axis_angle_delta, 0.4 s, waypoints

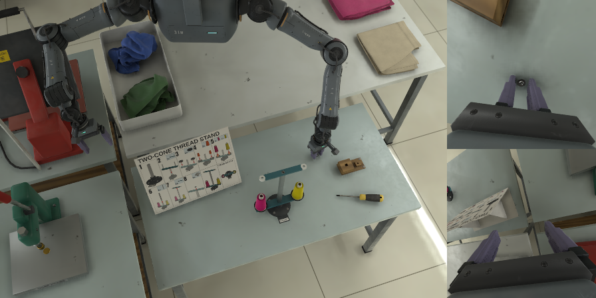R 484 -388 343, 17 28 -94, 27 -94 -23, 94. L 306 535 17, 0 0 -100, 57 -82 0, 27. Base. Camera 1384 242 1899, -50 -7 -86, -6 100 -4

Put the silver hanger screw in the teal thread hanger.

right position: 0.0 0.0 0.0
left position: 0.0 0.0 0.2; rotation: 0.62 -0.58 0.52 0.1; gripper: 1.3
